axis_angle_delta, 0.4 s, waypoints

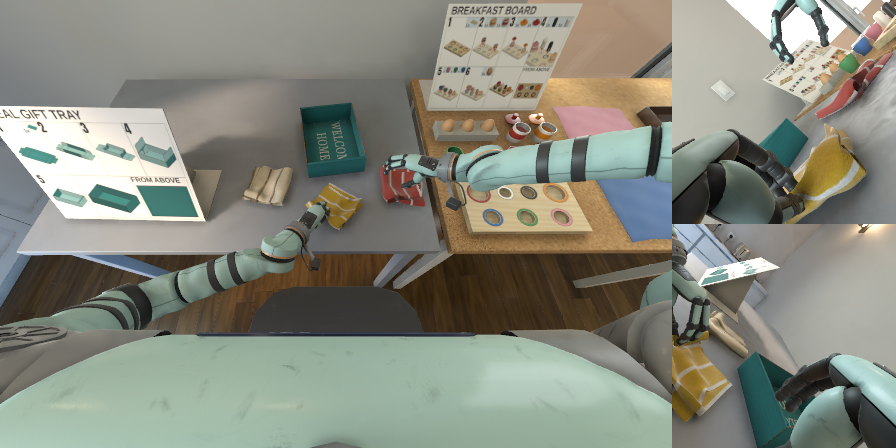R 459 -160 922, 20 36 -91, 46 79 41, 47, tips 13 9 105, 18 69 106, 3 69 106. L 394 33 829, 45 -24 -86, -76 41 -51, 0, tips 14 -35 102, 18 -47 105, 4 -46 104. Base. Head 0 60. Camera 95 -1 1403, 43 0 -90, 0 -100 0

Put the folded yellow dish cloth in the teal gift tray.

right position: 0.0 0.0 0.0; index: 0.0 0.0 0.0; middle: 0.0 0.0 0.0
left position: 0.4 -0.2 3.0; rotation: -0.52 -0.82 0.23 2.7; thumb: 0.3 -2.6 -1.5; index: -0.2 1.9 -1.0; middle: 0.0 0.8 -0.4
base: 0.0 0.0 0.0
